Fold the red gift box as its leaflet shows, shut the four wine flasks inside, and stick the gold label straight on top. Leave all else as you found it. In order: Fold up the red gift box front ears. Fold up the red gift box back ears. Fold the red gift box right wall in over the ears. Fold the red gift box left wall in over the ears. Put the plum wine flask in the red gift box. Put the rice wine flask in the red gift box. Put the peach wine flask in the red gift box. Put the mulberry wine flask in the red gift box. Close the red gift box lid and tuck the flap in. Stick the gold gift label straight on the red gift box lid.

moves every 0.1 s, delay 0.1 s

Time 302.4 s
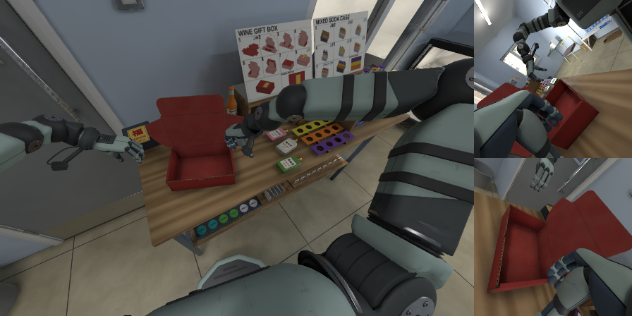C552 R498605339500600501422500563063t507474595i515553605m504545606r490546602e578532300 L417605327526596505404526490054t496521596i518454605m503454605r489454602e386548254

hold
L502499499500500499500
L502500499
hold
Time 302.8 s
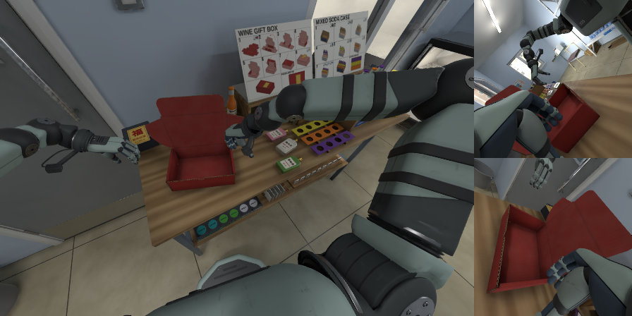C552 R497605339500600500422500563063t507474595i515553605m504545606r490546602e578532300 L415605326534594504407535490054t496521596i518454605m503454605r489454602e385551254

hold
hold
R501499499 L501499498
hold
hold
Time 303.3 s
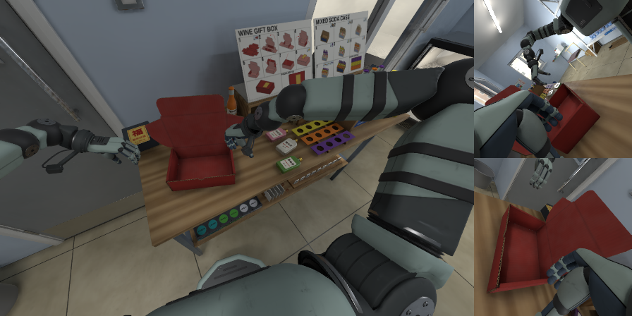C552 R497605339500600500422500563063t507474595i515553605m504545606r490546602e578532300 L415605326535594504407535490054t496521596i518454605m503454605r489454602e385551253

R501499499
hold
Ri500501500
Rt501503502i500507502m500504501r500501500
Rt503507505i500517503m500515503r499510502
Rt505512507i501525502m500532502r499523503
Rt505512506i501527498m499534500r500535501
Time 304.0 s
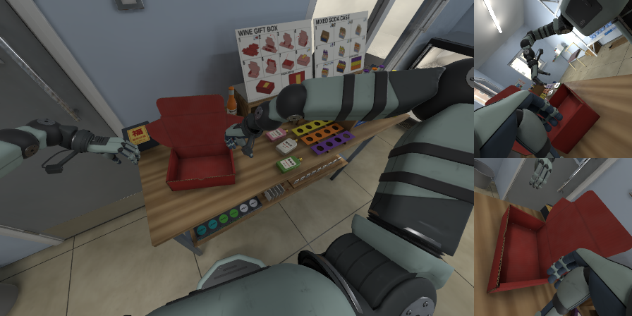C552 R498604339500600500422500563066t508477597i515560607m504550607r489549603e578532300 L415605326535594504407535490055t496521595i518454605m503454605r489454602e385551253

Ri502516497m499529496r501532498
Ri502511497
Rr500511498
Rr500505499
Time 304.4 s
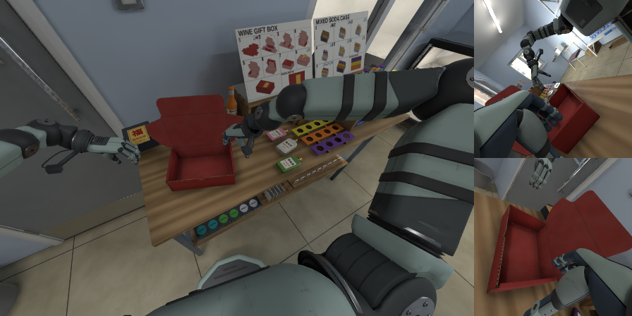C552 R498604339500600500422500563081t513488603i516584606m503587606r490585603e578532300 L415605326535594504407535490055t496521595i518454605m503454605r489454602e385551253

hold
Lt502500500i500492502m500496501r500498501
Lt507496504i500481503m500489503r500490503
Lt513491507i500467501m500471503r500480504
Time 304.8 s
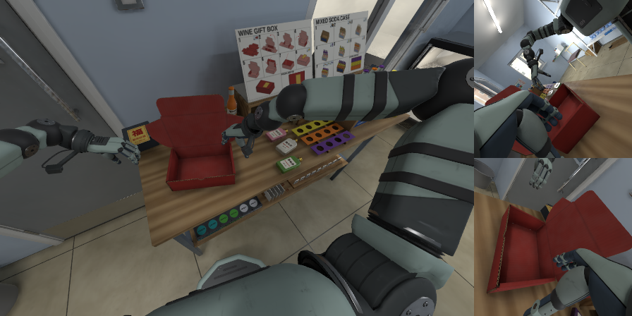C552 R498604339500600500422500563081t513489603i517589604m503589605r489590602e578532300 L415605326535594504407535490058t497522595i518450607m503452606r489453603e385551253

Lt514490507i500467498m500463500r500468501
Lm500472498r501469498
Lt505496502i500488497
Lm500492498r500488498
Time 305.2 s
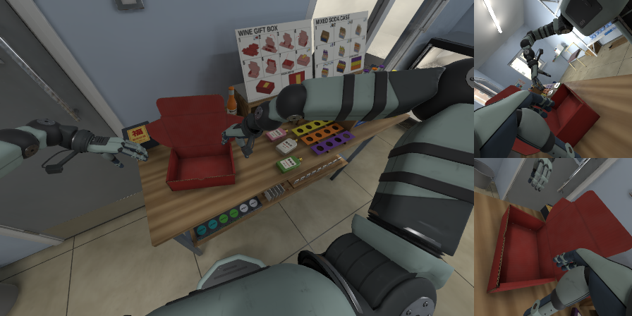C552 R498604339500600500422500563081t513489603i517589604m503589605r489590602e578532300 L415605326535594504407535490081t512512603i518415606m503416607r489419604e385551253

Li500497499r500493498
R503500499t500503501i500498501m500497500r500497500
R509502500500502500500m500498500r500496500 Lr500498499
R518505502500504500500t500517504i500491503m500495501
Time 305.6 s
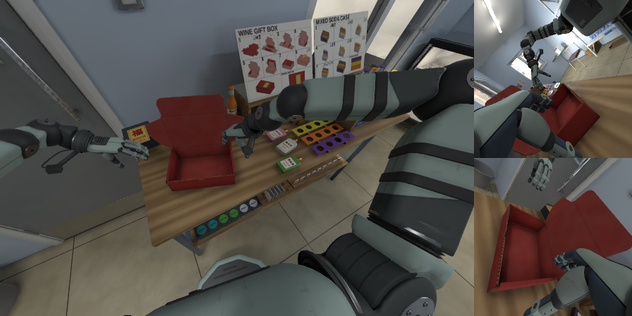C552 R498605339500600500422500563081t513490603i517588605m503588605r490589602e579532300 L415605326535594504407535490081t513511603i518411604m503410605r490410602e385551253

R533510505500507500500t500501500i500499500m500498500r500499500e524514495
R546514507500510500500t500499500m500499500e534520491
R554517508500512500500i500503499e538524487
R557518508500513500500
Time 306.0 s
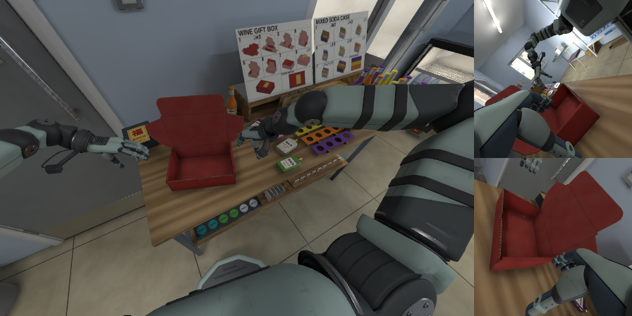C552 R513609341500600500430500571079t513494605i517586605m503585605r490587602e588537297 L415605326535594504407535490081t513511603i518411604m503410605r490410602e385551253

R559519508500514500500
R558518509500513500500
R558518509500513500500
R555519508500513500500
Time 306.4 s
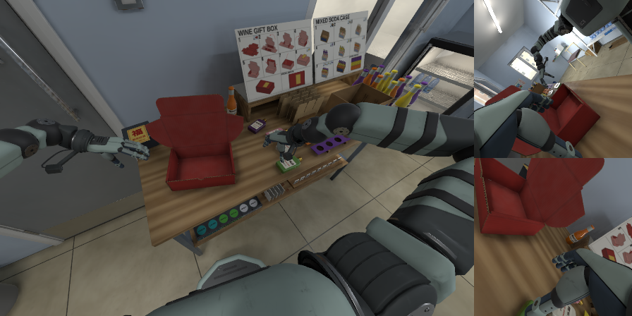C552 R537617345499600500445500583080t513493604i517586605m503585605r490587602e604549289 L415605326535594504407535490081t513511603i518411604m503410605r490410602e384551253

R546523506500511499500
R533523504500507499500
R517514502500504499500
R505504500
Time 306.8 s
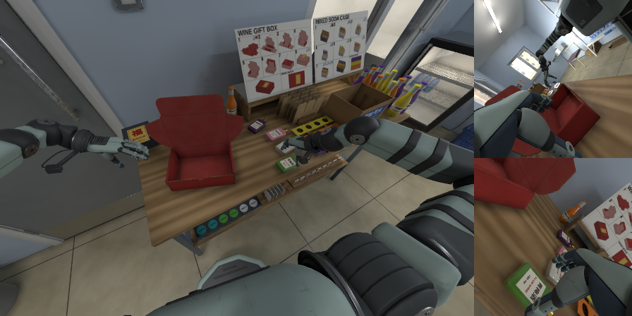C552 R554627347499600500456500590080t513493604i517586605m503585605r490587602e613564280 L415605326534594504407535490081t513511603i518411604m503410605r490410602e384551254

hold
hold
hold
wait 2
R499498499
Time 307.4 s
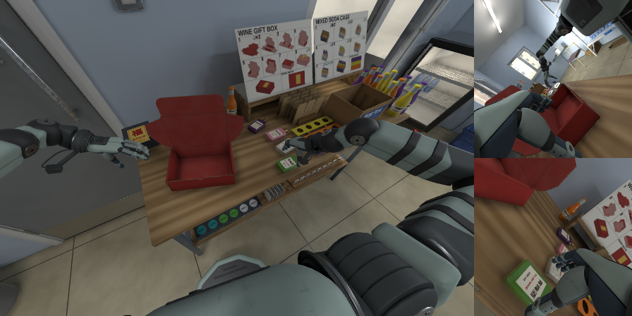C552 R554627347500600500457500590080t513493604i517586605m503585605r490587602e614565280 L415605326534594504407535490081t513511603i518411604m503410605r490410602e384551254

hold
R500499499
hold
Rt500501500i500499500m500499500
R500506497t500505500i500495500m500496500r500496500
R500515495t500508500i500492500m500492500r500493500
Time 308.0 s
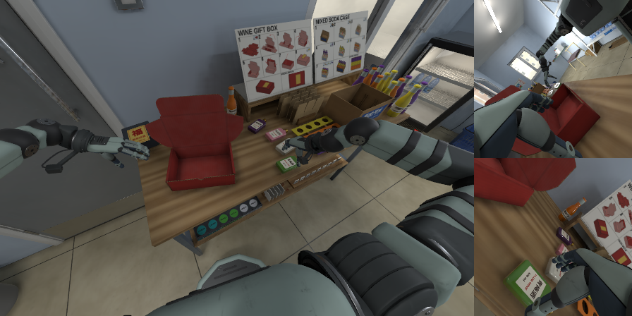C552 R554627347500600500457500590080t513493604i517586605m503585605r490587602e614565280 L415605326534594504407535490081t513511603i518411604m503410605r490410602e384551254

R501521495t500510500i500490500m500490500r500490500
R501523497t500510500i500490500m500489500r500489500
R500518499t500503500i500498500m500499500
R500511499t500517499i500490500m500495500r500493500
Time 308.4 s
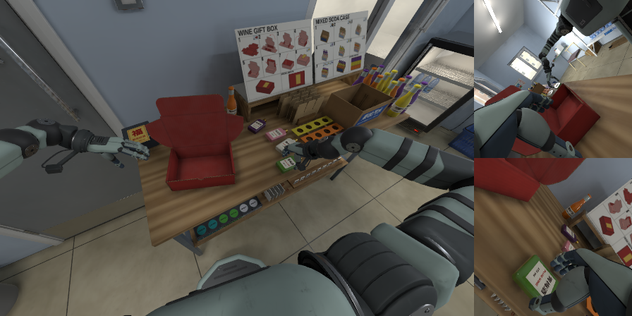C552 R554635346500600500457500590059t513504605i517574605m503575605r490576602e614568280 L415605326534594504407535490081t513511603i518411604m503410605r490410602e384551254

R501508498t502533493i500481498m500491499
R501507498t504544485i500472495m501485498r500495500
Rt503537489i500477496m501488498
R502509498t503529492i500482497m500490499
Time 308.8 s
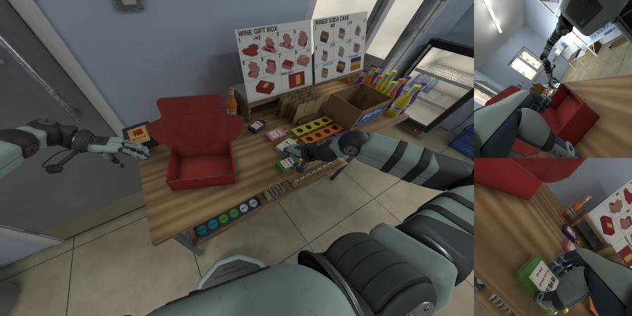C552 R554636347500600502457498590042t513516604i517568605m503571605r490569602e615568281 L415605326535594504407535490081t513511603i518411604m503410605r490410602e385551255

R502510497t502520495i500487498m500493499
R502510497t501512498i500492499m500496500
Rt500506499i500495500m500497500
R502510497499499500500t500501500i500498500m500499500
Rt500499500i500499500
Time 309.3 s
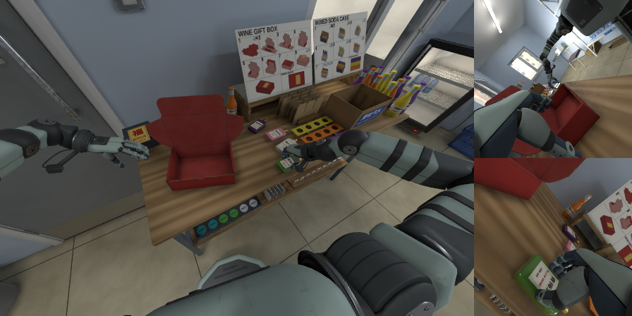C552 R554636348500600501457499591042t513515604i517568605m503571605r490567602e614567281 L415605326535594504407535490081t513511603i518411604m503410605r490410602e385551255

Rt500497500i500501500m500500501
R502509497t500495501m500501501
R498500497499498500500t500495501i501502501
R492486497499495500500t500494501
R480472498499489500500t500499500i501499500m500498500r500503500
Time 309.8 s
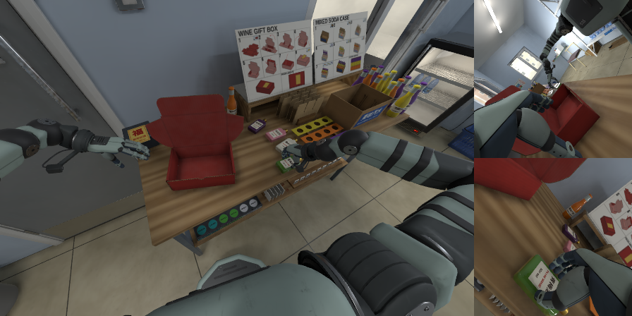C552 R554636347500600501456499590044t512513604i517569605m503571605r490567602e614567281 L415605326535594504407535490081t513511603i518411604m503410605r490410602e385551254

R468462498500484499500t500499500i500499500
R458464496500480499500r500502500
R465478495500484500500
R484493497500492501500e493494508
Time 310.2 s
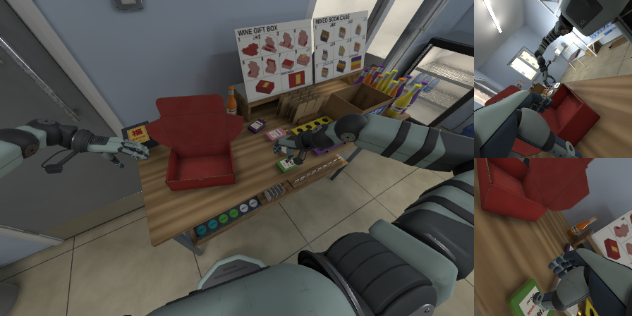C552 R541623346501600500438500579047t512510604i518569606m503569605r490570602e609555286 L415605326534594504407535490081t513511603i518411604m503410605r490410602e384551254

hold
hold
hold
hold
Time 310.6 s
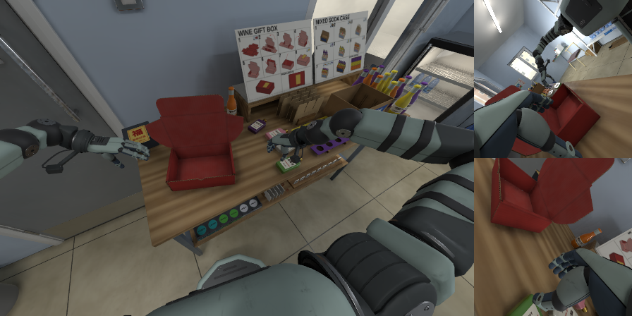C552 R537622346500600500433500574047t512510605i518569606m503569605r490570602e607554287 L415605326534594504407535490081t513511603i518411604m503410605r490410602e384551253

R502500499500501500500t500498500i500502500m500502500r500502500
R505501499500503500500t500495500i500505500m500505500r500505500
R509503500500505500500t500492500i500508500m500508500r500508500
R513504500500507500500t500489500i500510499m500510500r500510500
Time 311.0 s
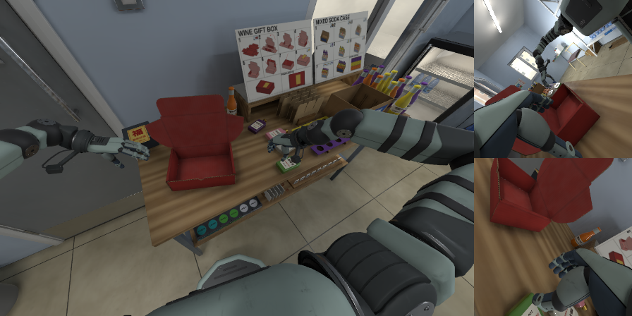C552 R538622346500600500435500576051t512508605i518571606m503571605r490571602e608555287 L415605326535594504407535490081t513511603i518411604m503410605r490410602e385551253

R516504500500508500500t500488500i500511500m500511500r500511500
R517505500500509500500i500509500m500509500r500509500
R517505500500509500500
R517505500500509500500
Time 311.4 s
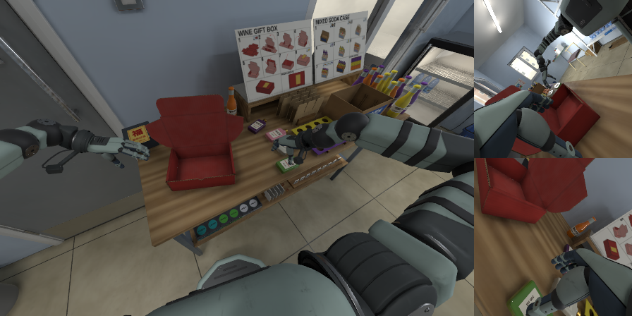C552 R544624346500600500443500582077t512494605i518585606m503583605r490584603e611559284 L415605326535594504407535490081t513511603i518411604m503410605r490410602e384551254

R516505501500509500500
R515506500500509499500
R512509500500507499500
R507512499
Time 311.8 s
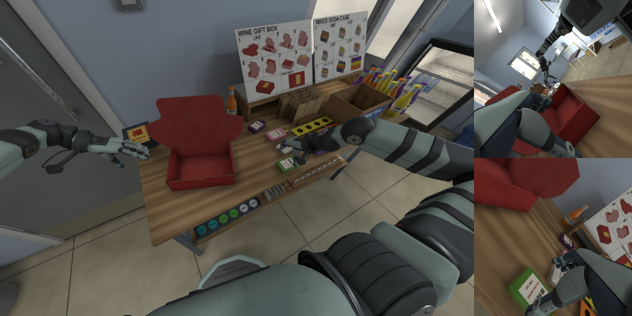C552 R550626347500600500453500588079t512493604i518585606m503586605r490586602e613563281 L415605326534594504407535490081t513511603i518411604m503410605r490410602e384551254

R503515499500501500500
R501517500
R500518499
R500516499
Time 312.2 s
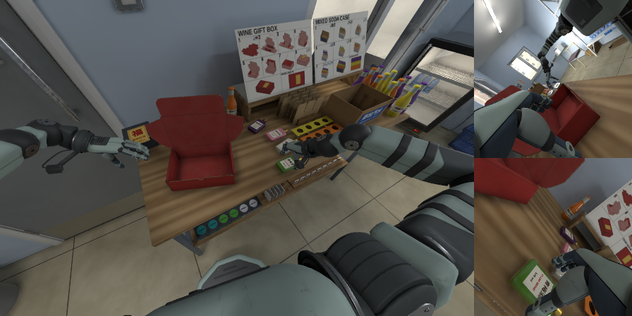C552 R553633347500600500457500590079t512493604i518585606m503586605r490586602e613565281 L415605326534594504407535490081t513511603i518411604m503410605r490410602e384551254

R500512499
R500508499
hold
hold
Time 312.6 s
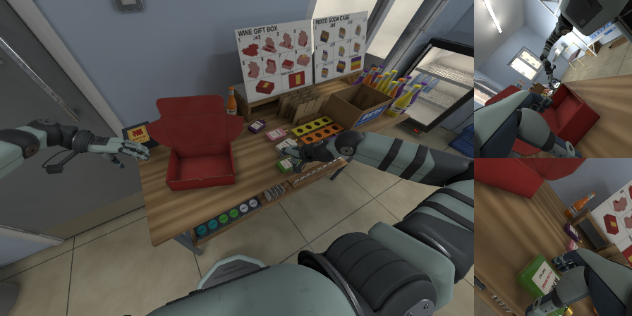C552 R553638347500600500457500590079t512493604i518585606m503586605r490586603e613566282 L415605326534594504407535490081t513511603i518411604m503410605r490410602e384551254

Rr500501499
hold
Rt500502500m501498500r500500499
R500500499t500505500i500498500m501495500r500496500
Rt500508500i500494500m500492500r500493500
Rt500510500i500492499m500490500r500490500
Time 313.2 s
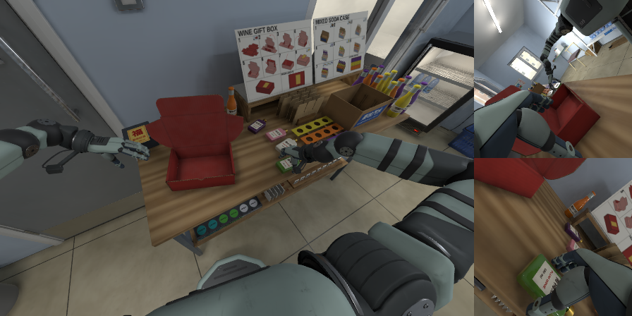C552 R553639347500600500457500590073t512497605i518582606m504582605r490583602e613566282 L415605326534594504407535490081t513511603i518411604m503410605r490410602e384551254

Rt500511500m500489500r500489500
Rt500504500i500498498m500495500r500494500
Rt500499500i500497499m500495500r500494500
Ri500496500m500501500r500499500
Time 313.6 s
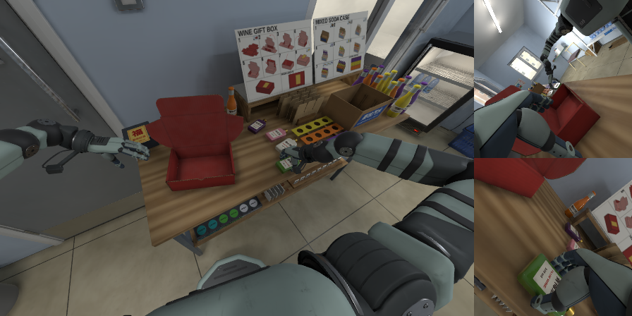C552 R553639347500600500457500590057t513505605i518575605m503573605r490573602e613566282 L415605326534594504407535490081t513511603i518411604m503410605r490410602e384551254

Ri500495500
Rt500508500m500498500r500499500
Rt501527497i500487499m500491499r500496500
Rt503543489i499477496m500486497r500494500
Rt504547485i499473495m500485497r500492500
